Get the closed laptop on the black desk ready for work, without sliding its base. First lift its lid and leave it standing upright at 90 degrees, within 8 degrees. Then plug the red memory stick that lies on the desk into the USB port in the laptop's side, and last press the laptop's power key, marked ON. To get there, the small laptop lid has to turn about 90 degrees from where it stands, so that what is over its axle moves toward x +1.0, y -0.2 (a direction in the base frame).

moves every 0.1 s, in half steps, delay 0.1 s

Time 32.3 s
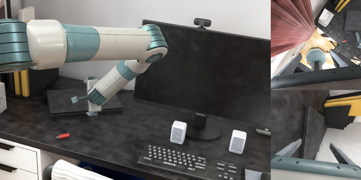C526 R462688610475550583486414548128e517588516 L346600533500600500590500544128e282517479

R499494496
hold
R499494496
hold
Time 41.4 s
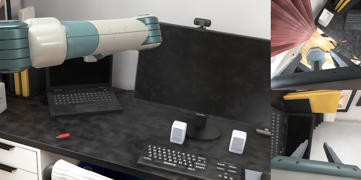C526 R449641643459532585492406532051e516580518 L346600533500600500590500544128e282517479

R490550387465466494500
R491548392467468490500
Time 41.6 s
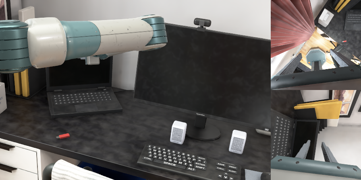C526 R449645634452540578488409539051e519579514 L346600533500600500590500544128e282517479

R492548399469472488500
R490550400469476486500
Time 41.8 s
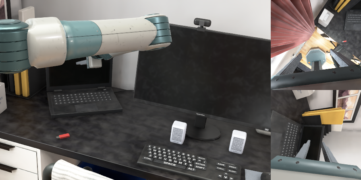C526 R448650626447548570482413546051e521577512 L346600533500600500590500544128e282517479

R491556394468478481500
R493564388468478477500
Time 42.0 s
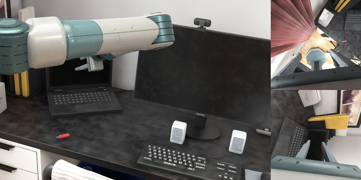C526 R448654618444555562475418551051e523576510 L346600533500600500590500544128e282517479

R494568382465482474500
R497572382464486469500
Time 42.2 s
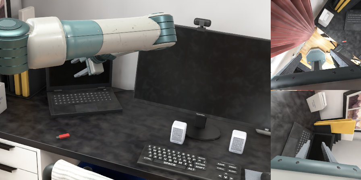C526 R447659610445564553467424556051e524576508 L346600533500600500590500544128e282517479

R496572388465490466500
R496574395466494465500
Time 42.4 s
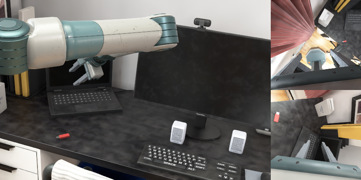C526 R447665600448573545459433562051e524576507 L346600533500600500590500544128e282517479

R496574401468500464500
R498572407468504464500e478504531
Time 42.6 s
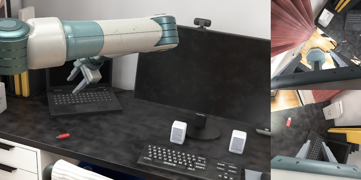C526 R447671592455582537452443567051e524576508 L346600533500600500590500544128e282517479

R498570411468508464500e471504542
R498570417468510464500e463508550
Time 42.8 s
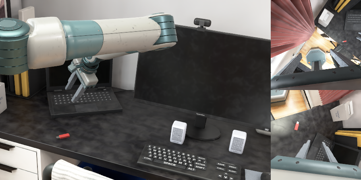C526 R447677585464588530447454572051e522577511 L346600533500600500590500544128e282518479

R494568422469512466500e452506566
R493570428468514467500e442510573
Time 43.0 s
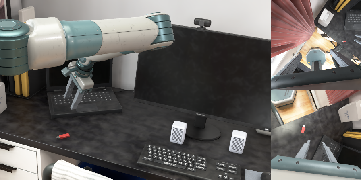C526 R447683578474594523446466577051e519577515 L346600533500600500590500544128e282517479

R493568438470516470500e436516575
R492564449471516472500e436526571
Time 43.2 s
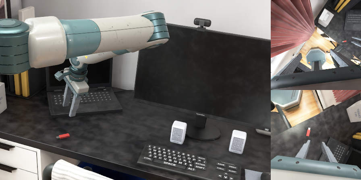C526 R446689573484597515446478581051e514578521 L346600533500600500590500544128e282517479

R490560457475514476500e436528565
R486556465478512481500e439528558
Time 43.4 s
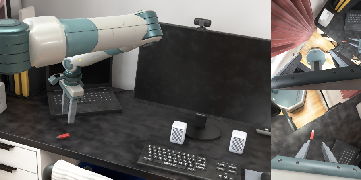C526 R446694569492599508449489585051e509580526 L346600533500600500590500544128e282517479

R486550475485508486500e447520550
R488540484e458518537
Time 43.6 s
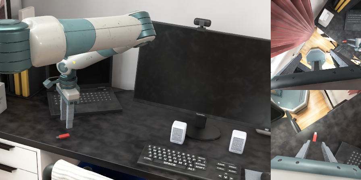C526 R445699566497600502451497587051e505582530 L346600533500600500590500544128e282517479

R494524492496502495500e474512522
R496510495
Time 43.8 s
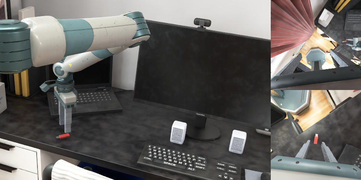C526 R444703565500600500452500588051e503583532 L346600533500600500590500544128e282517479

R498502497
hold
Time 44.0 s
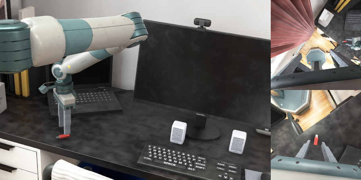C526 R444704565500600500452500588051e502583532 L346600533500600500590500544128e282517479

hold
hold
hold
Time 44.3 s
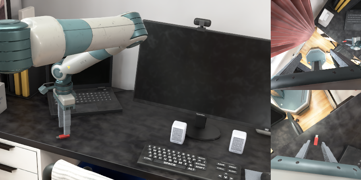C526 R444704565500600500452500588051e502583533 L346600533500600500590500544128e282517479

R500510500
R502522499
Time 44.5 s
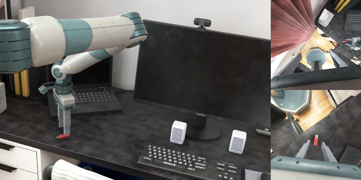C526 R444704565500600500452500588051e502584533 L346600533500600500590500544128e282517479

R502532499
R500532497
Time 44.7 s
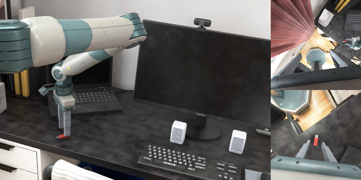C526 R444707565500600500452500588051e501585533 L346600533500600500590500544128e282517479

R499528498
R499524498
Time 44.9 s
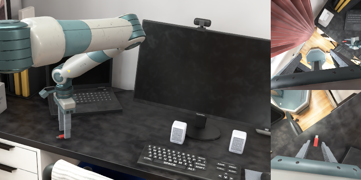C526 R444709565500600500452500588051e500586534 L346600533500600500590500544128e282517479

hold
hold
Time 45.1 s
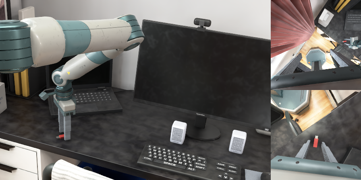C526 R444711565500600500452500588051e499587534 L346600533500600500590500544128e282517479

hold
hold
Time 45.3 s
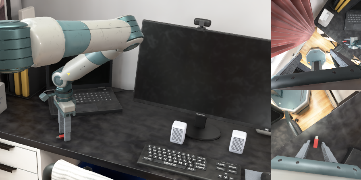C526 R444711565500600500452500588051e499587534 L346600533500600500590500544128e282517479

R499498498500500500460
R499498498500500500460
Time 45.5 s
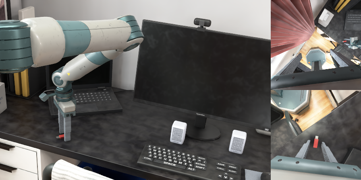C526 R444711565500600500452500588033e499587534 L346600533500600500590500544128e282517479

R499498498500500500466
hold
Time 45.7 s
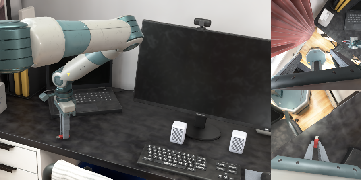C526 R444712565500600500452500588017e499587534 L346600533500600500590500544128e282517479

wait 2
R499482498500506500500
R496468501500514500500
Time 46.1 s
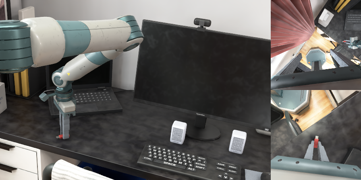C526 R444711565500600499453501588017e499587534 L346600533500600500590500544128e282517479

R495458504500526500500
R491460504500538500500
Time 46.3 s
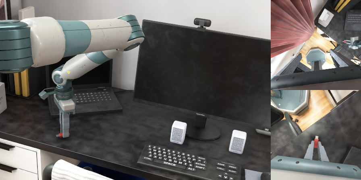C526 R444708566500600500458500591017e500586534 L346600533500600500590500544128e282517479

R489464506500546500500
R487468510500548500500
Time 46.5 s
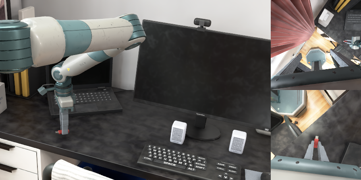C526 R443705566500600499469501595017e501585533 L346600533500600500590500544128e282517479

R487470512500548500500
R485472514500548500500e490490510
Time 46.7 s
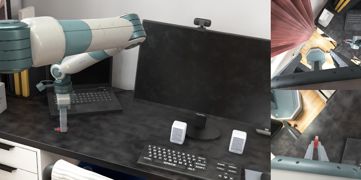C526 R442703568500600499482501598017e501585533 L346600533500600500590500544128e282517479

R484474515502550499500
R482474516502550499500
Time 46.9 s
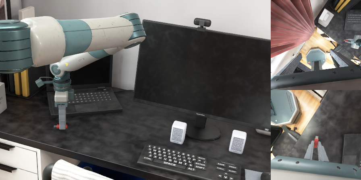C526 R441701569500600499496501600017e500584534 L346600533500600500590500544128e282517479

R480476517502550499500
R479478518500550500500
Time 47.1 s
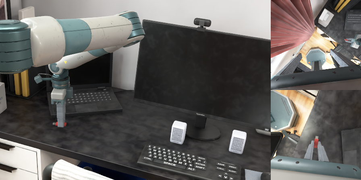C526 R439699570500600500510500600017e500583535 L346600533500600500590500544128e282517479

R479482518500550500500
R480482520500550500500
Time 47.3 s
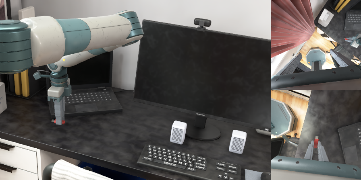C526 R437698572500600500524500597017e498583536 L346600533500600500590500544128e282517479

R480484520500550500500
R478486521500550500500
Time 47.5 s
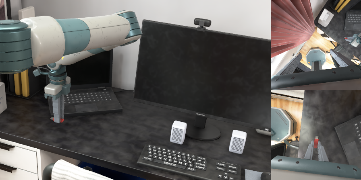C526 R436697574500600499537500593017e497583536 L346600533500600500590500544128e282517479

R476486521500550500500
R476488521502550499500
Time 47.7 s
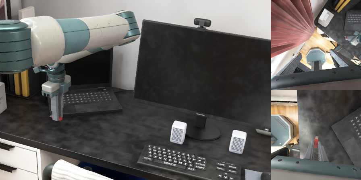C526 R434696576500600499550501587017e496584537 L346600533500600500590500544128e282517479

R477488522503548500500e476496518
R477490522503548500500
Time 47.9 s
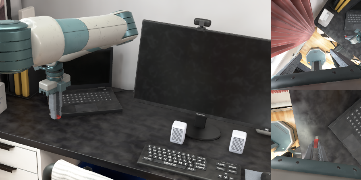C526 R432695577500600500561500579017e494584539 L346600533500600500590500544128e282517479

R477490522501550502500
R477492522500550500500
